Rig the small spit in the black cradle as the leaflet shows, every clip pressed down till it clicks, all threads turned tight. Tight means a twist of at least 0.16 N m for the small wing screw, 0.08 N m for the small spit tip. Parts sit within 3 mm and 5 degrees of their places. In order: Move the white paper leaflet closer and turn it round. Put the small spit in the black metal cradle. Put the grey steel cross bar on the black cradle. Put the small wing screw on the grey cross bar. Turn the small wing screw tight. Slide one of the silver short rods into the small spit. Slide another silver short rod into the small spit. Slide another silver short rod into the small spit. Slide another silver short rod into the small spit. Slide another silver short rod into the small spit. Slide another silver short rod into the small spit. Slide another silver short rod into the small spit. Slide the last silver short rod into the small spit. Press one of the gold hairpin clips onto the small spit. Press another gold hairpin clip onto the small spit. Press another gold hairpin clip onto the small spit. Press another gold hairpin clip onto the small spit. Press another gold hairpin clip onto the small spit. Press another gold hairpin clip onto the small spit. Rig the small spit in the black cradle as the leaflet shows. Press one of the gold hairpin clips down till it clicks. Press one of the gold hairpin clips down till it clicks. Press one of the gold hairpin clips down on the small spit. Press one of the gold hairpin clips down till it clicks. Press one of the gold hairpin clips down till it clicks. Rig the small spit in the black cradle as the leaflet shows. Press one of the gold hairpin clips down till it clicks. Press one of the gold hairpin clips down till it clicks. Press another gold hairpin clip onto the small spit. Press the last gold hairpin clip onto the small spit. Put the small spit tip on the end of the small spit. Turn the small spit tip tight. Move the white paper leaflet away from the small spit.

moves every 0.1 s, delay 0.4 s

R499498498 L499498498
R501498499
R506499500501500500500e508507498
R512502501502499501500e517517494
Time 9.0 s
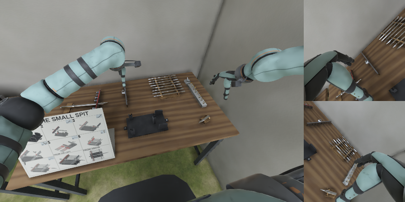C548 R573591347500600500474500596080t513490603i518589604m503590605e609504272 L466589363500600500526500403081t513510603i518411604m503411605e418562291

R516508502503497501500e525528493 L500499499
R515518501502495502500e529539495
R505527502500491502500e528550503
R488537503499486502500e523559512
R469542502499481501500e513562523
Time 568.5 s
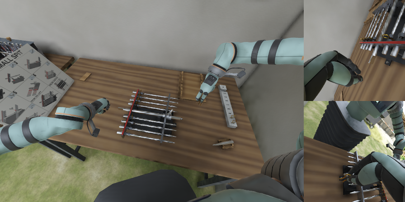C552 R555604334502600500425501434000t512534605i517544606m503545605e609528298 L448618328486593533453523415003t513468605i518453605m503453605e381573254

R450500490501518501500e480496515
R450499491500517502500
R449499491500517502500
R449500490500518501500
R449500490500518500500
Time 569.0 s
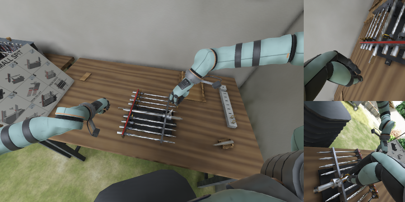C552 R527604328502600500408502462000t512534605i517544606m503545605e603527304 L448618328486593533453523415003t513468605i518453605m503453605e381573253

R449501490501517500500
R451502489501516501500e418458502
R457508490500514501500e415464494
R464515493501511501500t500511496i500493498m501496498e424484492
R473522496502508500500
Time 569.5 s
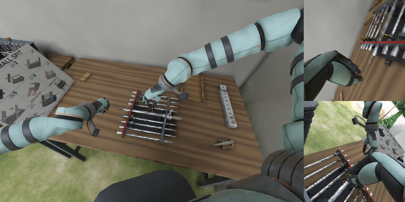C552 R500604323501600499400501494000t512534605i517544606m503545605e583519313 L448618328486593533453523415003t513468605i518453605m503453605e381573253

R482526498501505500500
R489525498501503501500e477520506
R494520498
R497513499
R499506499
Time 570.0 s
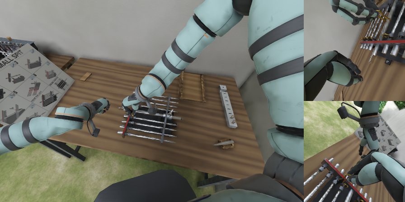C551 R480612319501600499401501515000t512534605i518544606m503545605e544506311 L449618328486593533453523415003t513468605i518453605m503453605e382573254

R501502499
hold
R501499499
hold
hold
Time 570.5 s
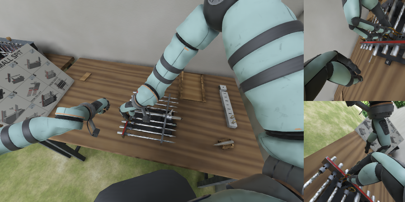C552 R477621319500600500401500516000t512534605i518544606m503545605e536513313 L449618328486593533453523415003t513468605i518453605m503453605e382573253

hold
R502499499
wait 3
R502499500501501501500t502516494i499490496m500494497e507504504
R502499501501501502500t503522491i498486494m500492496e508507505
R502500502502500504500
R503502501503500504500m501492496
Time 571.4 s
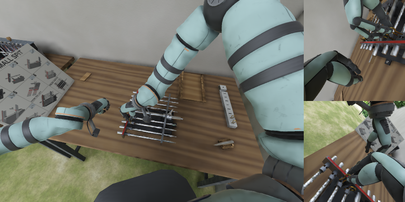C552 R477621319500600500401500516000t512534605i518544606m503545605e536513313 L449618328486593533453523415003t513468605i518453605m503453605e382573253

R502503501i502484493
R501505500e504509505
R500504499e505509505
R501503499t502521490i498486493
Rt501519492i497488495m501494497
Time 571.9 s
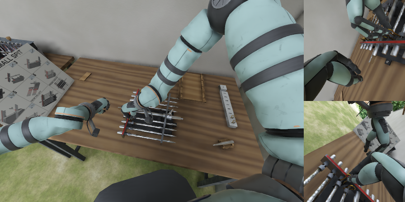C552 R478622320496600503402495517000t511535605i514545606m502544605e539515315 L449618328486593533453523415003t513468605i518453605m503453605e381573253

Rt501521491i496487494m501493497
hold
Ri498485493m500492496
Rt501518492i499486494m500493497
R502499498t501516493i500488495m500494497
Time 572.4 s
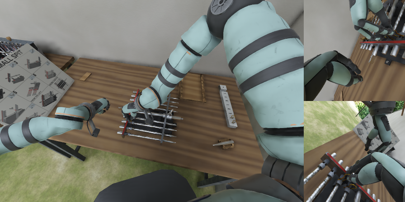C552 R478624321495600504402495517000t513535605i521543606m503544605e540518316 L449618328486593533453523415003t513468605i518453605m503453605e382573253

R501496498t501514495i501489496m501495498
R501493499t501513495i503490496m501496498e506499501
R501492499t500508497i500493498m500497499
Ri499494498
Ri499495498
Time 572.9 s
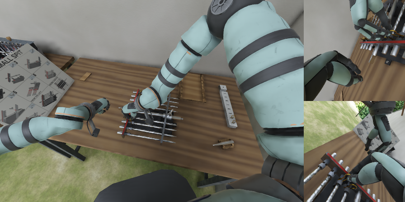C552 R478623320495600504402495517000t512535605i514544606m503544605e540518316 L449618328486593533453523415003t513468605i518453605m503453605e382573253

Rt500507498m501498499
Rt502508498
R501498499500500501500i499498499
R501498499501500503500
R500498499503500504500e511508505
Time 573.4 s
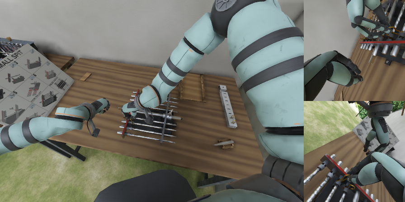C552 R478622320495600504402495517000t511534605i518543606m503544605e541517316 L448618328486593533453523415003t513468605i518453605m503453605e381573253

R500498498504500507500t504508497
R500497499505500510500
R501498499504500508500
R501498499503499506500t505508498
hold
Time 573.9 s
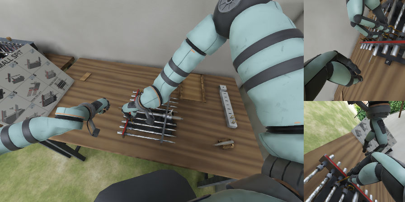C552 R478621320492600506402491517000t510534605i518542605m504543605e544518317 L449618328486593533453523415003t513468605i518453605m503453605e382573253

Rt505509498
Rt505509497
hold
R500499499500501500500t506512496i500495498m500498499
R500499499500502500500t506517493i499491496m500496498
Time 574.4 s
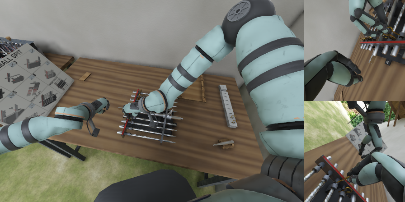C552 R477620320480597512404478515000t510534605i518542605m504543605e551524320 L448617328486593533453523415003t513468605i518453605m503453605e381573253

R500500498500504499500t507521491i499489495m500495497
R500501498500505498500t507521490i498489494
R500502499500505498500t504515495i498492497m500496499
R500504499t504515494e499506502
R500505499500501500500e504511504
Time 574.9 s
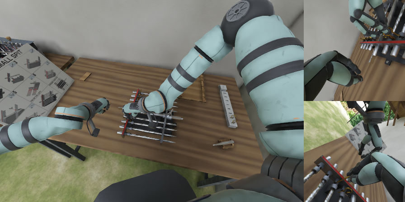C552 R477621320480597512404478518000t510535604i518541605m504543604e551524320 L448618328486593533453523415003t513468605i518453605m503453605e381573253

R501505499t505507498i499498499m500494498
R501504499t506509497i499496498m500493497
hold
Rt506506499i500499500m501495498
Rt507508498i500499499m501494497
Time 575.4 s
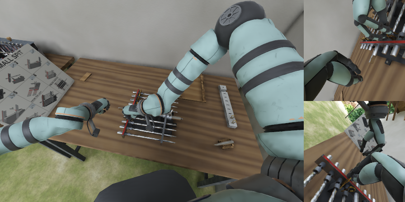C552 R477624321483598513405480523000t507540603i517538604m503546607e548525320 L449618328486593533453523415003t513468605i518453605m503453605e382573254

Rt507507498
Rt506503500i500501501m501495498
R501499499
R501501499
R501502499t506503499
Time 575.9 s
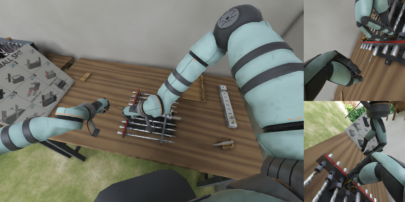C552 R477625320483598513405480523000t507539603i517537604m503545607e548527320 L449618328486593533453523415003t513468605i518453605m503453605e382573253

R501503499t506504499
R501502499
R501501499
Rt506499500i500503501m500498498
R500499498t506491501i500510501m500504499
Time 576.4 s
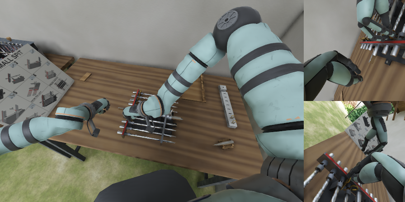C552 R477626320483598513405480523000t507539603i517539604m503546607e548528321 L448618328486593533453523415003t513468605i518453605m503453605e382573253

Rt506486501i501514501m500507498
Rt506485501i501516501m500507499
Rt504490501i500510500m501505500
Rt501496500i500503500
hold
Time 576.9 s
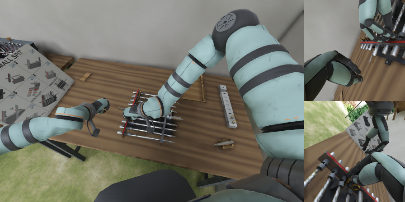C552 R477627320483598513405480523000t507536603i518543605m503548606e548529321 L448618328486593533453523415003t513468605i518453605m503453605e381573253

hold
hold
hold
L500500498498500497500t500502500i500497500m500498500
L498503497496500493500t500508500i500492500m500493500
